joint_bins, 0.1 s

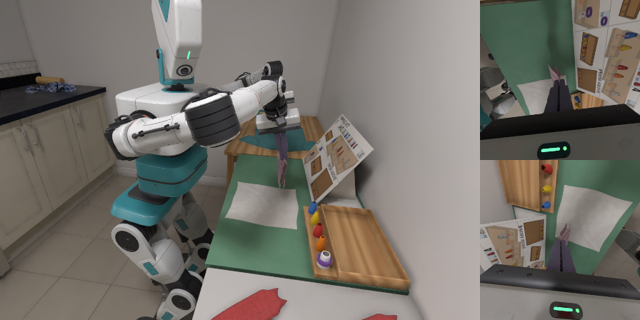R joints 113 22 -92 104 -77 71 -17, 437 40 217, 21 33 -92, -96 -13 -26, 2. L joints 104 69 -76 123 -79 94 -27, 407 257 219, 27 -15 -95, 96 13 25, 2. Torso joints 300. Base. Camera 475 -746 577, -21 87 -45, 96 26 5

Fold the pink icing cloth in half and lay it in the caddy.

127 141 128 133 126 129 119 0 128 112 127 125 121 127 140 0 128 128 128 128
